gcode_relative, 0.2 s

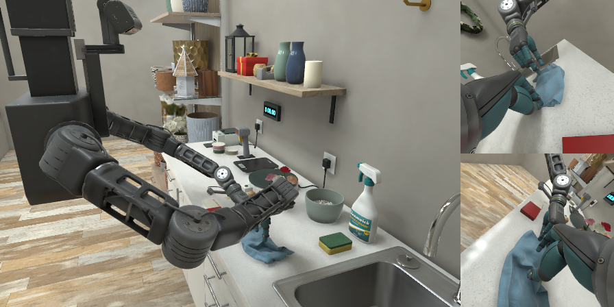R 558 -186 970, 1 0 -100, 3 100 0, 30, tips 15 16 124, 15 78 126, 7 44 74, -10 41 66. L 571 -67 923, 12 -36 -93, -29 88 -38, 0, tips 13 -48 122, 20 -53 126, 5 -52 125, -13 -47 122. Base. Camera 134 -1006 1571, 34 88 -33, 93 -36 0

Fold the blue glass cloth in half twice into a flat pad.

T1 G91 G1 X0.2 Y1.0 Z18.9 A0.0 B0.0 C0.0 S29.6
